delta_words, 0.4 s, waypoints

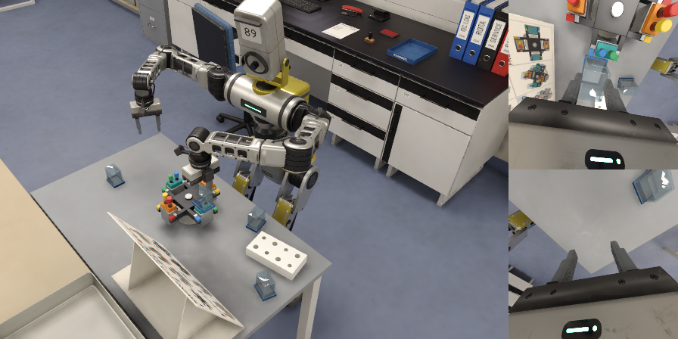R -393 1029 1467, 0 100 0, -95 0 -30, 62. L -148 998 1075, 0 100 0, 73 0 68, 40. Base. Camera 1202, 1 64 77, 100 -2 0

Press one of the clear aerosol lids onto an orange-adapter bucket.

R right 0 L left 5 up 7 away 161 tipaway 0 close 16 B500500500
